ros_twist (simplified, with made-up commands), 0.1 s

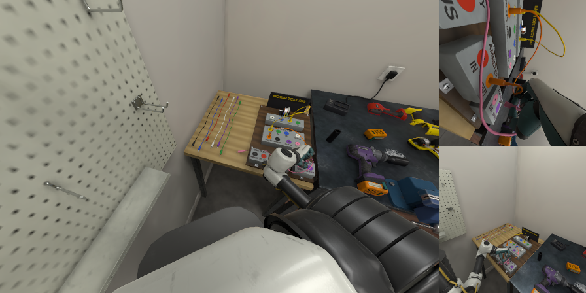R 223 -527 86, -50 -64 -59, 77 -64 5, 0, tips 17 36 106, 19 55 108, 6 45 63, -10 43 56, -22 42 51. Base. Head -22 53. Camera 60 -32 666, 55 -22 -81, -37 -93 0

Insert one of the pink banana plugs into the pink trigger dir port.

twist: {linear: {x: 0.000, y: 0.000, z: 0.000}, angular: {x: 0.00, y: 0.00, z: 0.00}}
gripper: {position: 0.000}
thumb: {thumb_x: 0.000, thumb_y: 0.000, thumb_z: 0.000}
index: {index_x: 0.000, index_y: 0.000, index_z: 0.000}
middle: {middle_x: 0.000, middle_y: 0.000, middle_z: 0.000}
ring: {ring_x: 0.000, ring_y: 0.000, ring_z: 0.000}
little: {little_x: 0.000, little_y: 0.000, little_z: 0.000}
cmd_vel: {linear: {x: 0.000, y: 0.000}, angular: {z: 0.00}}
head: {pan: 0.00, tilt: 0.00}
